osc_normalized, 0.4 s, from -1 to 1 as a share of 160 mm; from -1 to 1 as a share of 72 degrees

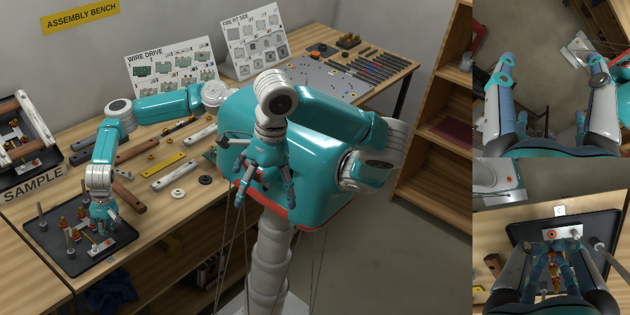R 490 -291 88, 0 0 -100, 60 -80 0, 6, tips 0 -9 121, 10 0 122, 0 11 122, -10 0 122. L 434 237 576, 0 0 -100, 0 -100 0, 126, tips 0 73 123, 73 0 123, 0 -73 123, -73 0 123. Base. Camera 1054 687 1240, -60 -51 -62, -68 73 6

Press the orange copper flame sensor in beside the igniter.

[-0.003, -0.005, -0.068, 0.008, -0.007, 0.000, 1.00, 0.000, 0.000, 0.000, 0.000, 0.000, 0.000, 0.000, 0.000, 0.000, 0.000, 0.000, 0.000, 0.000, 0.000, 0.000, 0.000, 0.000, 0.000, -1.00, 0.000, 0.000, 0.000, 0.000, 0.000, 0.000, 0.000, 0.000, 0.000, 0.000, 0.000, 0.000, 0.000, 0.000, 0.000]
